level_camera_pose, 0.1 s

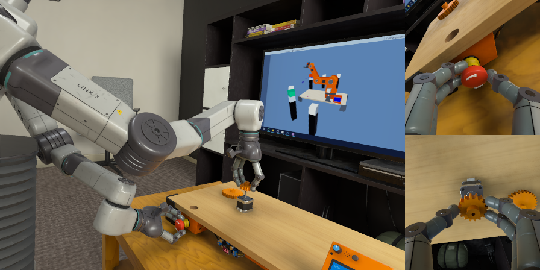R 162 279 790, 5 100 5, -56 -1 83, 36, tips 0 -27 145, 12 26 146, -12 26 146. L -49 410 751, 69 37 62, 35 57 -74, 26, tips 0 27 145, 12 -14 147, -12 -18 147. Camera 447, 1 16 99, 100 -6 0
R540570447505600505444499583036t500500500i500500500m500500500 L488602438569537562535557426026t500500500i500500500m500500500

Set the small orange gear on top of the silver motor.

R540570447505600505444499583021t500515496i500488497m500488497 L488603438569538561534558426011t500485495i500514495m500512496
